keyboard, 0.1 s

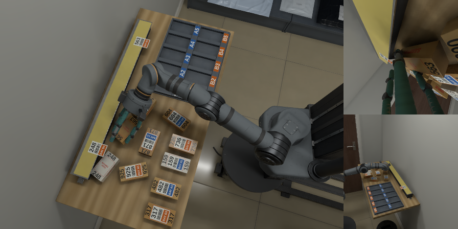R -215 1024 279, -50 59 -63, 36 81 47, 68. Camera 1028, 0 94 34, 100 0 0

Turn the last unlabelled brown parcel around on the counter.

> f4 w1 e1 x4
